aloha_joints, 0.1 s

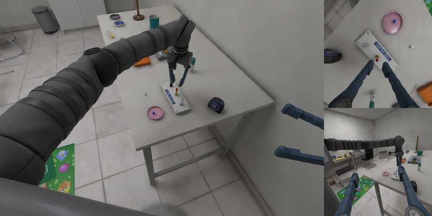R joints -10 28 35 130 -94 101 -80, 355 -243 297, 33 94 -9, 94 -33 1, 124. L joints 79 6 -79 46 -140 109 -14, 678 59 110, 0 0 -100, 31 95 0, 27. Camera 94 15 640, 61 12 -79, 20 -98 0
[1.375, 0.097, -1.373, 0.801, -2.445, 1.900, -0.240, 0.22, -0.179, 0.487, 0.608, 2.275, -1.645, 1.756, -1.390, 1.00]

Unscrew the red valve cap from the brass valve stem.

[1.375, 0.095, -1.383, 0.798, -2.431, 1.888, -0.321, 0.22, -0.179, 0.487, 0.608, 2.275, -1.646, 1.756, -1.390, 1.00]
